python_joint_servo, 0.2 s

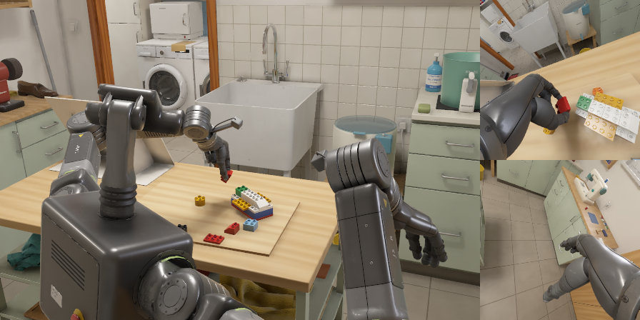R joints 144 89 -77 122 95 -110 43, 330 -406 232, 0 0 -100, 98 -20 0, 96, tips 15 -12 123, 21 106 124, 4 106 125, -13 107 122, -28 104 102. L joints 128 59 -104 110 69 -85 96, 554 302 111, 14 -15 -98, -75 -66 0, 15, tips 15 -26 124, 15 -67 125, 6 -44 63, -10 -42 56, -22 -41 51. Torso joints 168. Base. Camera -296 -776 687, 60 71 -36, 76 -65 -3
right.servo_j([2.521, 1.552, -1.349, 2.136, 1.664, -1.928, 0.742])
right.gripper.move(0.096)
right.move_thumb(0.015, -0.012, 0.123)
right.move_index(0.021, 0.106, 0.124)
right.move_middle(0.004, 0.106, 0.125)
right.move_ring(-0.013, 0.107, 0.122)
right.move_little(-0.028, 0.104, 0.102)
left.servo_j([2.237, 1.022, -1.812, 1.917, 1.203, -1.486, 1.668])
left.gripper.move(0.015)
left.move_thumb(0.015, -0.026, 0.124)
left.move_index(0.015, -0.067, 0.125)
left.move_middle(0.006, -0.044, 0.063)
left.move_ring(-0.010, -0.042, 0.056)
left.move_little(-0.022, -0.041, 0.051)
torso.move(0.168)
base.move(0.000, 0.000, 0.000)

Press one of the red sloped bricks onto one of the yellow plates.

right.servo_j([2.526, 1.547, -1.343, 2.131, 1.668, -1.935, 0.742])
left.servo_j([2.308, 0.910, -1.874, 1.914, 1.280, -1.664, 1.635])
left.gripper.move(0.000)
left.move_thumb(0.016, -0.041, 0.120)
left.move_index(0.017, -0.053, 0.121)
left.move_ring(-0.011, -0.042, 0.056)
left.move_little(-0.021, -0.041, 0.051)
torso.move(0.166)
